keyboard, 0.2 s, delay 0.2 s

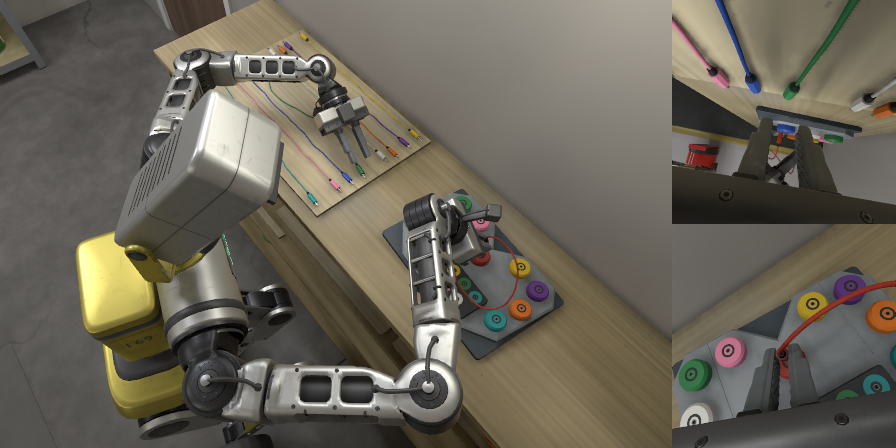R 277 837 455, 66 74 15, 22 0 -98, 11. L 42 867 701, 41 55 -73, 87 0 49, 24. Base. Camera 928, -1 86 51, 100 1 0

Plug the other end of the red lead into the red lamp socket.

R> x10
